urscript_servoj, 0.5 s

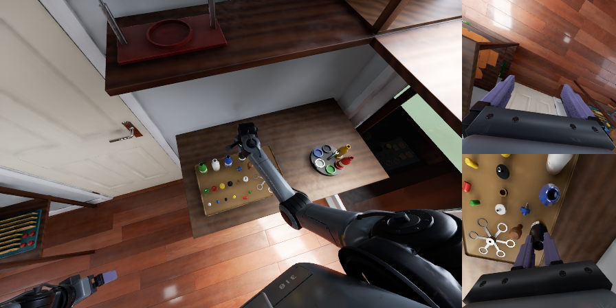R joints 13 1 1 80 21 -93 58, 503 -285 130, 0 0 -100, 98 18 0, 21. L joints 11 85 -35 119 -71 -16 119, 301 438 252, 0 0 -100, 0 100 0, 94. Torso joints 773. Base. Head -31 66. Camera 211 -31 943, 35 -22 -91, -52 -85 0
servoj([0.2252, 0.0171, 0.0135, 1.3942, 0.3628, -1.6209, 1.0132]) # right
rq_move(197) # right
servoj([0.1893, 1.4778, -0.6100, 2.0823, -1.2428, -0.2818, 2.0717]) # left
rq_move(0) # left
set_torso([0.773])
set_base([0.000, 0.000, 0.0000])
set_head([-0.5483, 1.1442])

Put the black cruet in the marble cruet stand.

servoj([0.1383, 0.0850, 0.1950, 1.5569, 0.3855, -1.7186, 0.9469]) # right
rq_move(254) # right
set_base([0.000, 0.000, -0.0001])
set_head([-0.5460, 1.1442])
